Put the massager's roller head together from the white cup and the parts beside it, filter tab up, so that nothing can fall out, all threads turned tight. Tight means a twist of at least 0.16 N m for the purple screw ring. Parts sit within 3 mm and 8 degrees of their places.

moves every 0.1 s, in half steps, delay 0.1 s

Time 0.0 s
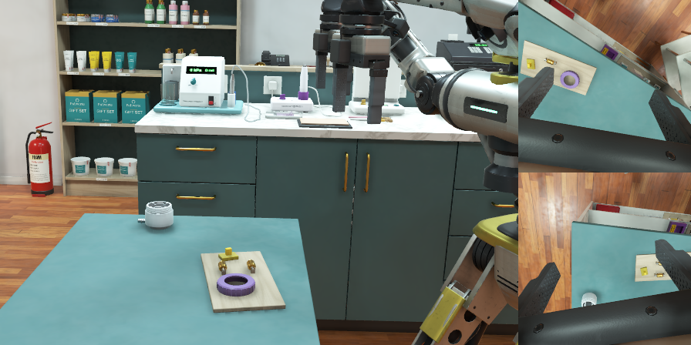C515 R539539587500600500532500405110e575498648 L537538500500600500532500405110e586495449

hold
B500500498
B500500493
B500500485
B500500477
B500500470
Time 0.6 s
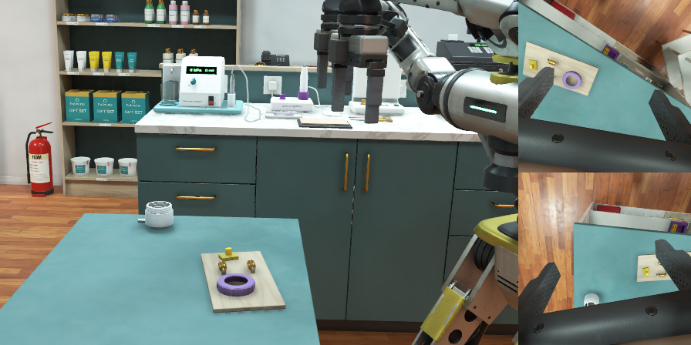C515 R540539589500600500530500405110e577498649 L536538502500600500530500405110e584495449

R501500501 B500500464
L499500501 B500500457
B500500451
B500500445
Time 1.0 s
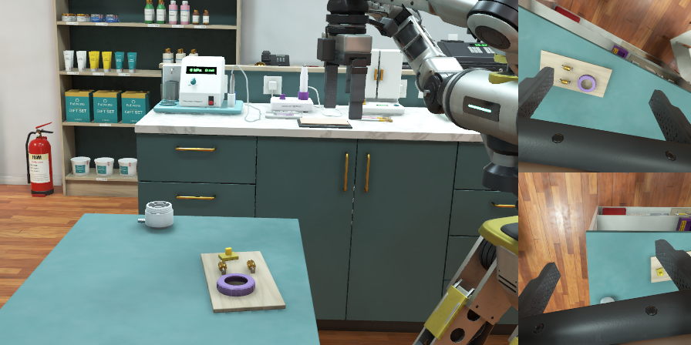C515 R545538599500600500519500402110e589498654 L532538512500600500519500402110e574495455

L501500501 B500500439
B500500434
B500500430
R501500501 B500500426
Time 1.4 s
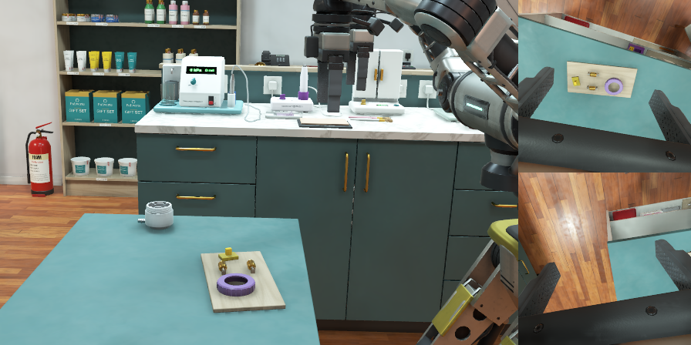C515 R559539615500600500499500400110e616498661 L528538533500600500499500400110e556495470

B500500422
B500500420
B500500418
B500500417
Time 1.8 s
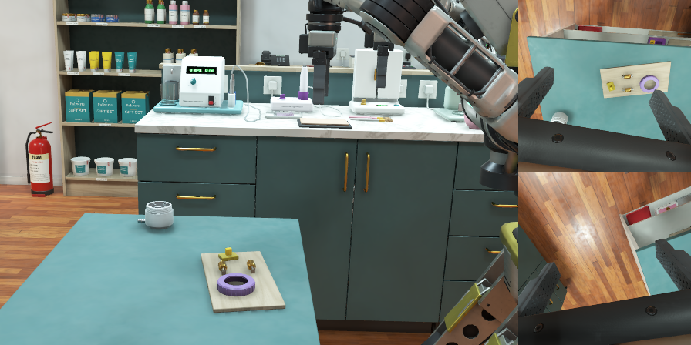C515 R578539629500600500475500403110e645499660 L529538557500600500475500403110e541495490

B500500416
B500500416
B500500416
B500500418
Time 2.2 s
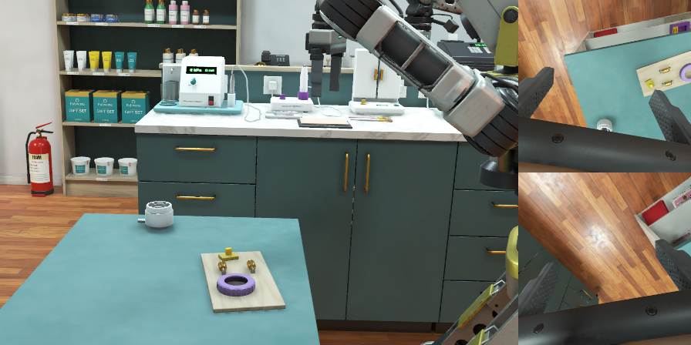C515 R599539638500600500454500411110e668499655 L535538579500600500454500411110e532495507

B500500420
B500500423
B500500426
B500500429
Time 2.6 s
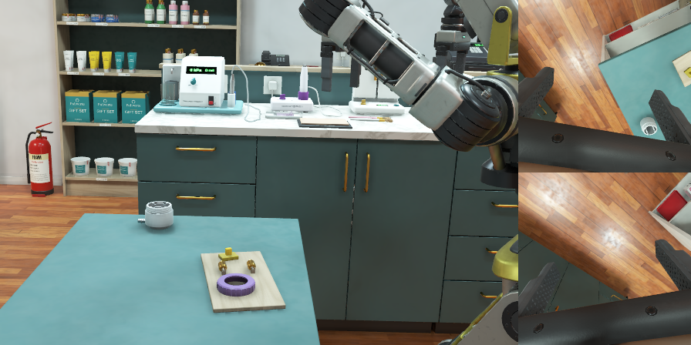C515 R626539642500600500432500427110e699499638 L548538603500600500432500427110e527495537

B500500434
B500500439
B500500445
B500500450
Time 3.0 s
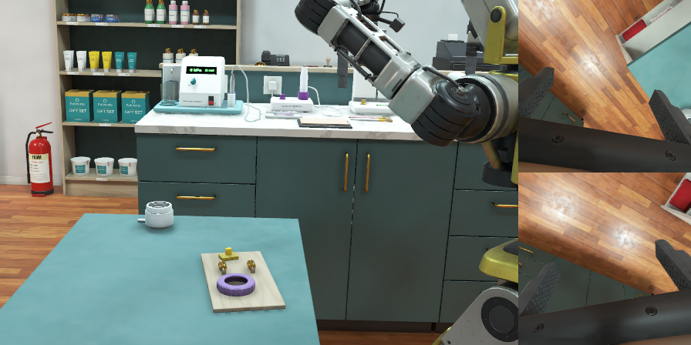C515 R646539641500600500419500441110e716499623 L562538617500600500419500441110e528495557

R499500501 B500500457
B500500463
B500500470
B500500478
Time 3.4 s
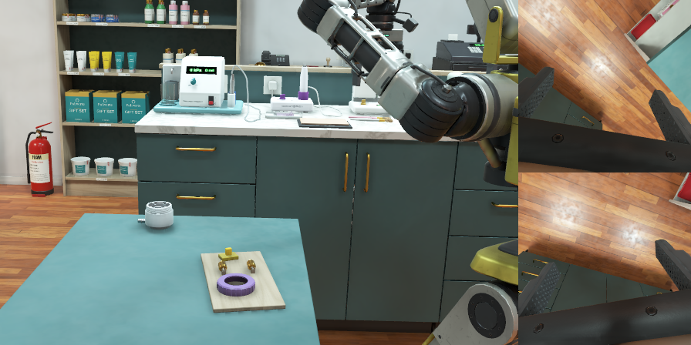C515 R657539639500600500413500451110e723499615 L571538624500600500413500451110e529495566

L499500499 B500500485
R497500500 B500500492
L497500500 B504500498
B514500501
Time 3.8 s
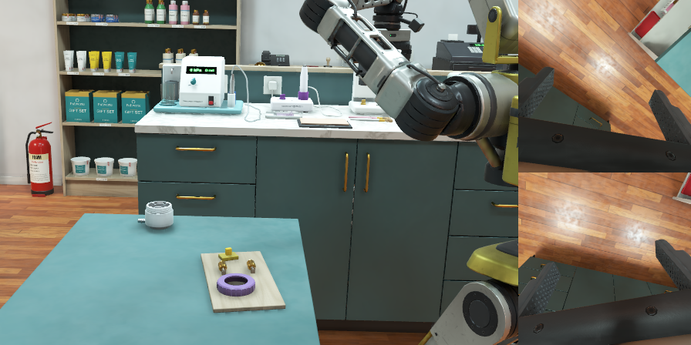C515 R661539637500600500411500455110e726498610 L575538627500600500411500455110e530495571

B527500501
B540500500
B551500500
B558500500
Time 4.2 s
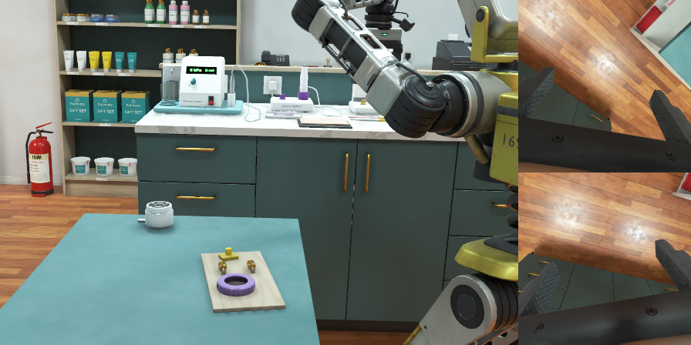C515 R657538646500600500411500455110e722498619 L570538636500600500411500455110e526495580

B561500500
B562500500
B559500500
B553500500
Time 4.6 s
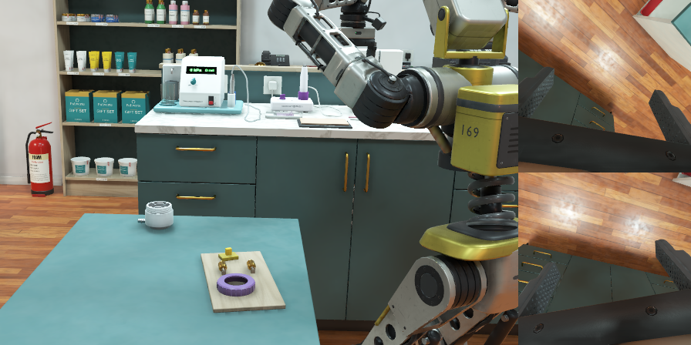C515 R645539670500600500411500455110e710498643 L558538659500600500411500455110e514495603

B545500500
B534500500
B521500500
B507500501
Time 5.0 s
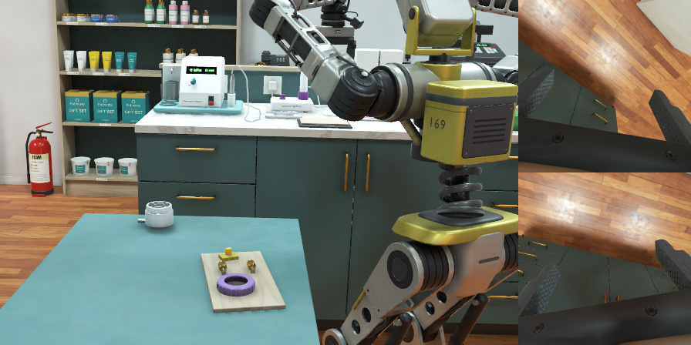C515 R635539689500600500411500455110e700498663 L548538679500600500411500455110e504495623

B500500507
B499500517
B500500528
B500500538
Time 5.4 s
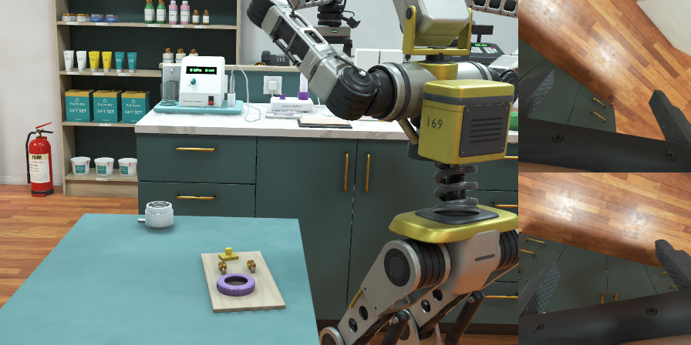C515 R632539690500600500412500452110e697498667 L545538677500600500412500452110e503495618

L499500499 B500500548
R499498499 B501500557
R497500500 L499500499 B501500565
B500500570
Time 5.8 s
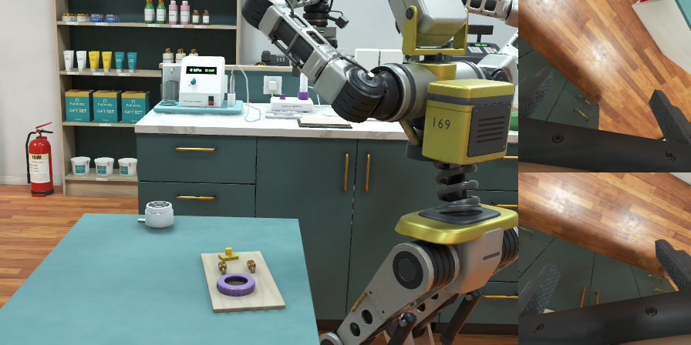C515 R616538694500600500421500439110e683498682 L533538667500600500421500439110e500495601

B500500575
B500500578
R499500501 B500500579
B500500578
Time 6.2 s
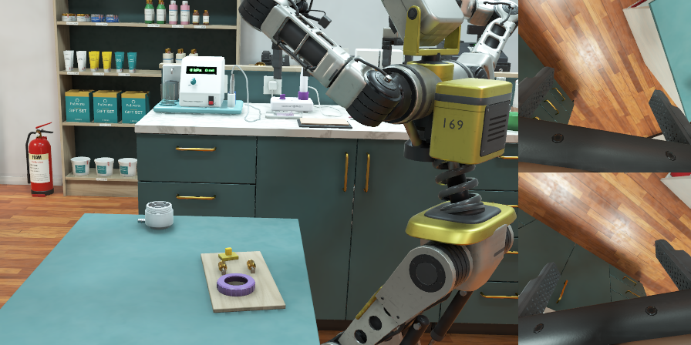C515 R593539694500600500437500423110e660498698 L518538649500600500437500423110e501495577

B500500577
B500500573
B500500568
L500500500 B500500561
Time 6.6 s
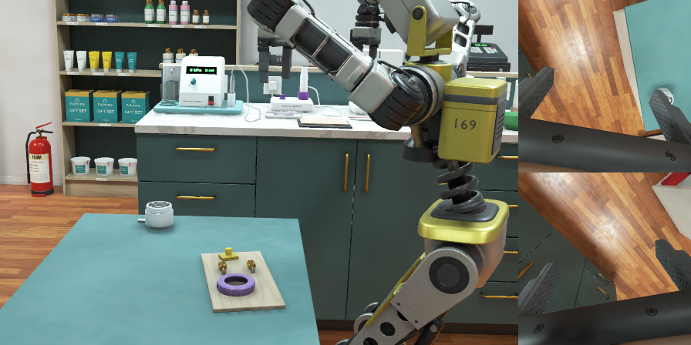C515 R570539690500600500456500410110e636498708 L508538629500600500456500410110e507495555

B500500554
B500500545
B500500535
R503500500 B500500523
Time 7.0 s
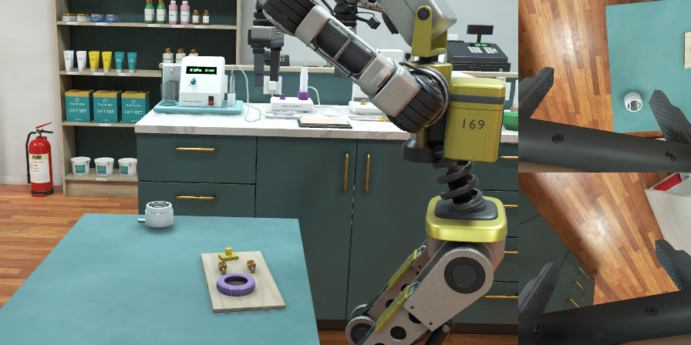C515 R556539683500600500470500405110e620498712 L503538614500600500470500405110e514495542

L500500503 B500500512
R501500501
hold
hold
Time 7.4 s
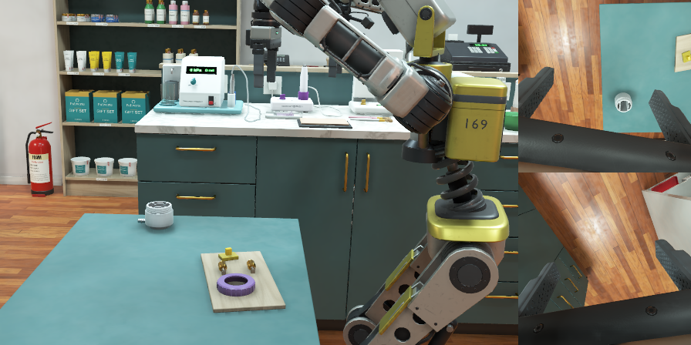C515 R553539682500600500473500404110e617498712 L503538611500600500473500404110e515495541

hold
R500500511496506504500 L499506493500494500500
R499500527492514511500 L497512486500486500495
R495498548482526521500 L494522475500476500500
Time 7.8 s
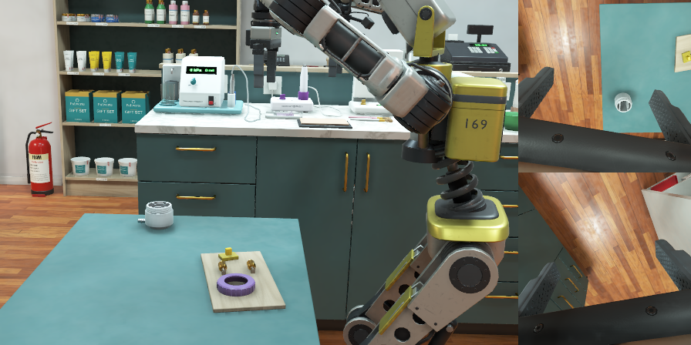C515 R553538683499600499472499404110e618499713 L503539611500600500475500403110e515495540

R489494565473538530500 L490532462500464500495
R482492572463548534500 L487542451500452500500
R472490568456554533500 L485546444500446500494
R462494555449556529500 L484550439500444500500e508510443
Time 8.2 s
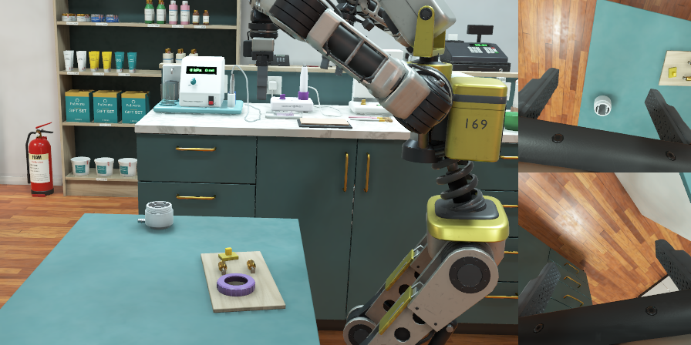C515 R551537696476596483450473418110e624523721 L501545603500600500500500400100e514497532

R454498539444556526500 L484550439500444500495
R444504515441554520500 L485550441500442500500
R433510493438552515500 L485550441500442500494
R425522468438548509500e486570486 L485550438500444500500
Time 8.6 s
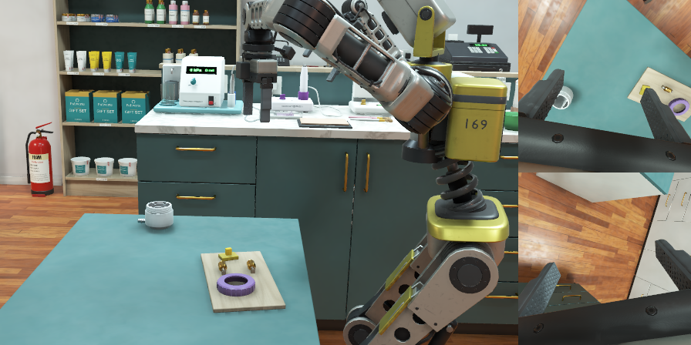C515 R540537704445573461433433469110e615554723 L497558588500600500547500412083e516501517

R419532448441542503500 L485550438500444500495
R419540434446534500500 L485550441500442500500e514518455
R419546426450528499500 L485550441499442499495e515518456
R422550420456524496500 L484548439500444500500e517522457
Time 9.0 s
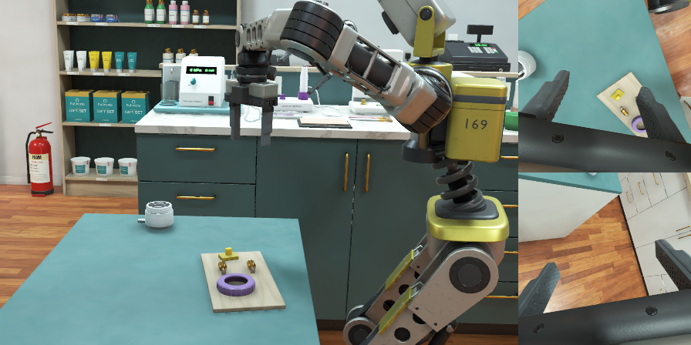C515 R524543694431555453432428515110e614563720 L494567577500600500576500435078e518505509

R423552416460520495500e470528490 L484550439500444500494e517526457
R426552413465516493500e455536486 L485550441500444500500e514536457
R427554411467514493500e442544479 L485550441500444500495e514546457
R429556410470514493500e433554471 L484550439500444500500e515552456
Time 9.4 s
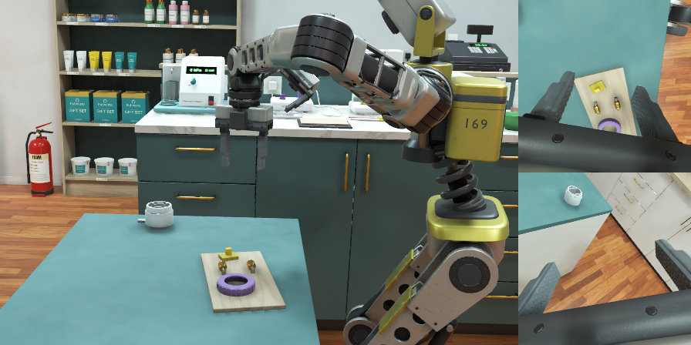C515 R506556674425542448434443549110e604573717 L490580562500600500598500478062e523514497

R429558410472512492500e429560458 L484550439500442500494e517550460
R429558410474510492500e427562445 L485550444500442500500e518542467
R431558410477510492500e429562435 L488552449500446500500e517542472
R431558410479510490500 L491552460497458500500e511536480
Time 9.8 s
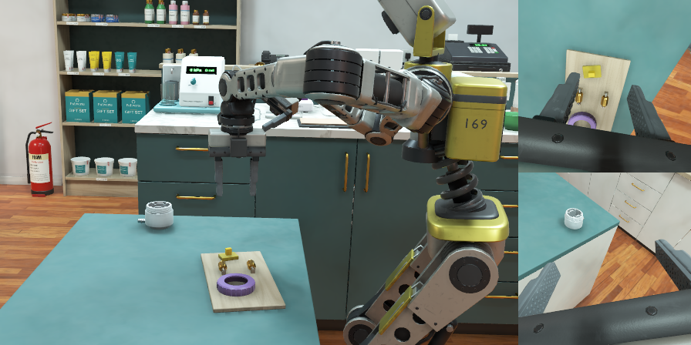C515 R492566657423536447436457563110e592583709 L487589551500600501599500516056e526521491

R431560410479508490500 L494550472499472501500
R433560409480508492500 L494548483500486500500
R433562409482508490500 L497548489500496500497
R433562409483508489500 L499538493500500500497
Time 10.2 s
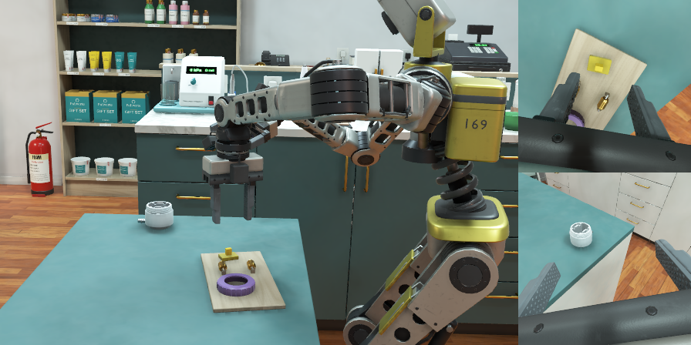C515 R475580635422532446438475574110e576596688 L486602544500600500592500539056e527528488

R434562410484508490500 L500526497
R434562410484506490500 L500512500
R434562410484506490500
R440558416487506490500
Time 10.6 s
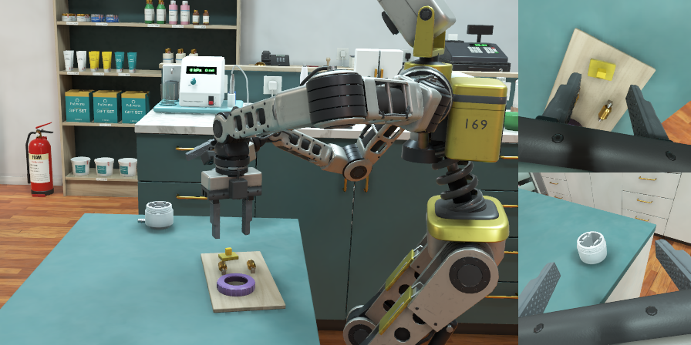C515 R461593615422531446441490580110e566599668 L486606543500600500592500538053e527529488

R447552425489506492500
R461538448493504493500
R476526468497502497500
R489514486
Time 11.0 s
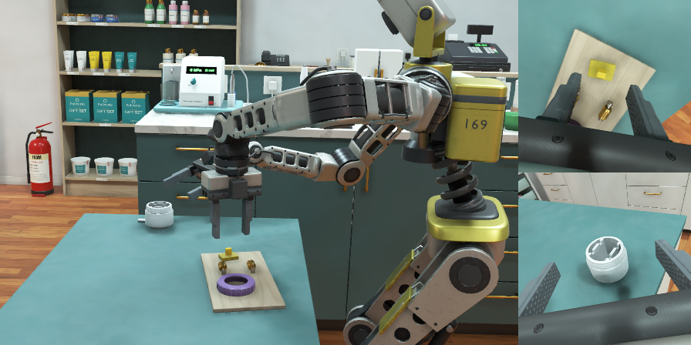C515 R450602601422531446443500582110e559597656 L486606543500600500592500538053e527529488

hold
hold
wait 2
R500502503
hold
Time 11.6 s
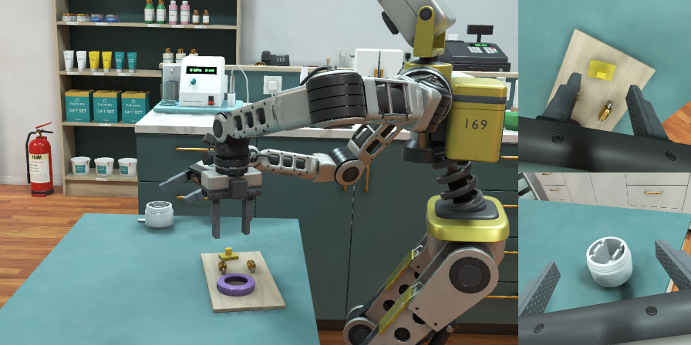C515 R450603600422531446443500582110e559597656 L486606543500600500592500538053e527529488

hold
hold
R491514494499500499494 L499512499500500500489
R483530489499500499482 L496524499500500500473
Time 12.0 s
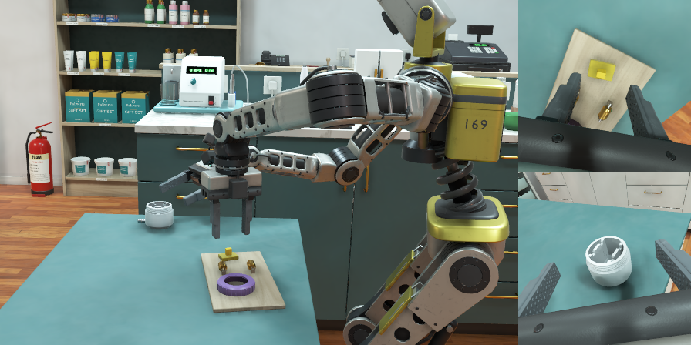C515 R449603600422531446443500582110e559597656 L486606543500600500592500538051e527529488

R474546480 L494534497
R469552478500500500488 L494534500499500501497
R470542482 L497530500
R479524487 L499520499e499516499
